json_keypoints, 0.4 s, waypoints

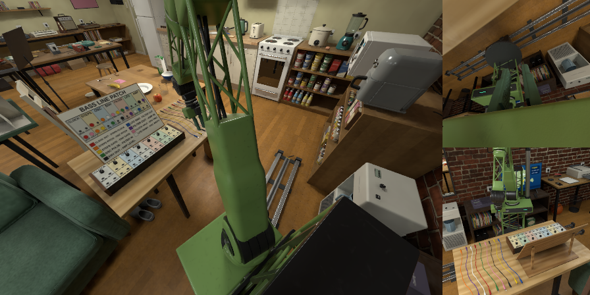R 575 -140 953, -36 -8 -93, 12 -99 4, 22. Base. Head -36 47. Camera 4 147 1475, 55 -41 -73, -59 -81 0
{"arm": {"points": [617.7, -130.9, 1064.1, 571.9, -119.5, 951.8, 577.1, -161.3, 953.4]}, "base": [0.0, 0.0, 0.000], "head": [-0.634, 0.816]}

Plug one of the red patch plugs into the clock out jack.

{"arm": {"points": [766.4, -204.8, 1001.5, 693.6, -204.6, 903.9, 704.1, -245.4, 905.1]}, "base": [0.1, 0.0, 0.000]}
